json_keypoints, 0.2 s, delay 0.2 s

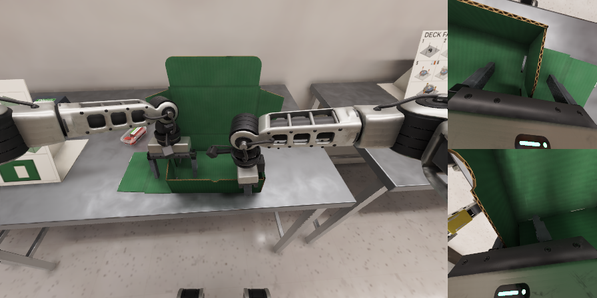R 384 -69 28, 0 -12 -99, 100 1 0, 43. L 428 152 17, -28 -1 -96, -3 100 0, 110. Base. Head 0 48. Camera 116 0 478, 67 0 -74, 0 -100 0
{"right": {"points": [384.2, -54.4, 147.0, 352.9, -68.8, 27.8, 415.6, -68.4, 27.8]}, "left": {"points": [461.0, 152.7, 132.2, 425.9, 216.4, 16.9, 429.5, 86.9, 17.0]}, "base": [0.0, 0.0, 0.000], "head": [-0.001, 0.839]}

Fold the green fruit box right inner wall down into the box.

{"right": {"points": [386.3, -61.5, 145.2, 357.1, -75.6, 26.0, 415.6, -75.7, 26.0]}, "left": {"points": [459.9, 155.2, 116.0, 421.3, 219.6, 2.1, 424.9, 89.8, 1.5]}, "base": [0.0, -0.1, 0.000]}
